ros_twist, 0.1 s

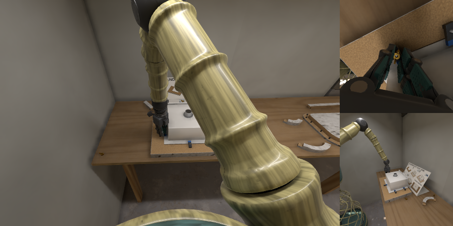R 723 -176 921, 0 -1 -100, 53 -85 1, 17. Base. Head -19 41. Camera 130 -28 1609, 71 -24 -66, -32 -95 0

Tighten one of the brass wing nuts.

twist: {linear: {x: 0.006, y: -0.003, z: 0.050}, angular: {x: 0.01, y: 0.00, z: 0.51}}
gripper: {position: 0.017}
cmd_vel: {linear: {x: 0.000, y: 0.000}, angular: {z: 0.00}}
head: {pan: 0.00, tilt: 0.00}
